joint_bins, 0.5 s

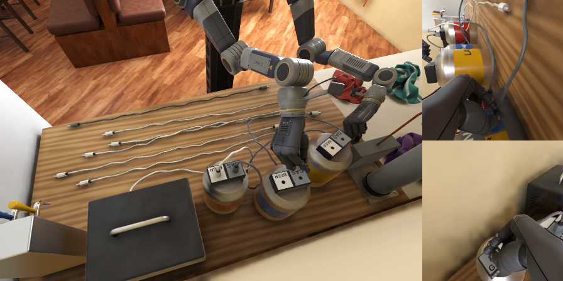R joints -24 67 18 50 -38 -67 82, 767 -78 245, 55 39 -74, 52 -85 -6, 0, tips 9 47 121, 21 47 124, 6 43 69, -10 41 61, -21 40 55. L joints 23 44 -2 53 55 -76 -133, 668 276 56, 72 -2 -69, 2 100 0, 0, tips 19 -37 124, 16 -55 124, 6 -45 63, -10 -42 56, -22 -41 51. Torso joints 565. Base. Camera 908 -370 736, -50 15 -85, 29 96 0

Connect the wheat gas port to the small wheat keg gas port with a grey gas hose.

127 128 128 139 130 119 121 0 128 128 128 129 128 128 128 128 128 128 128 128 128 128 128 129 122 127 139 127 122 133 1 128 132 129 128 124 129 128 128 129 128 128 129 128 128 128 128 128 128 128
